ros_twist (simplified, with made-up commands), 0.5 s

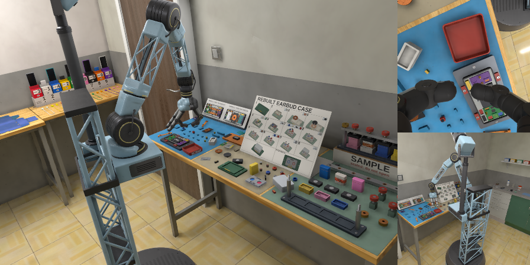R 467 298 133, -6 -2 -100, -98 21 6, 18, tips 0 -22 158, 30 122 160, 0 19 160, -30 122 160. Camera -138 -1312 851, 34 85 -41, 90 -42 -12

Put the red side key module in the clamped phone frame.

twist: {linear: {x: 0.028, y: -0.173, z: 0.024}, angular: {x: -0.09, y: 0.07, z: -1.27}}
gripper: {position: 0.019}
thumb: {thumb_x: 0.000, thumb_y: 0.000, thumb_z: 0.000}
index: {index_x: 0.000, index_y: 0.002, index_z: -0.002}
middle: {middle_x: 0.000, middle_y: 0.000, middle_z: 0.000}
ring: {ring_x: 0.000, ring_y: 0.002, ring_z: -0.002}
